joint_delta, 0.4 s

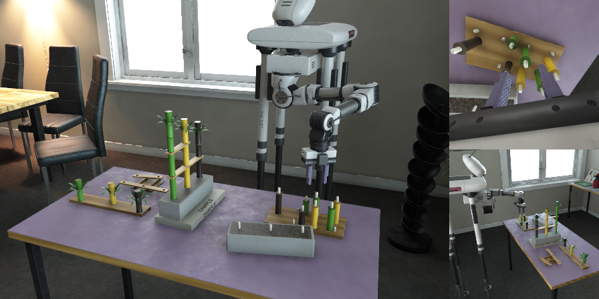R joints -87 98 93 108 83 84 124, 642 260 166, 0 0 -100, -57 82 0, 46. Torso joints 682. Base. Camera 1925 545 761, -83 -43 -35, -45 89 -1

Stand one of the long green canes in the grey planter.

R504479529496528480501500 B500500500
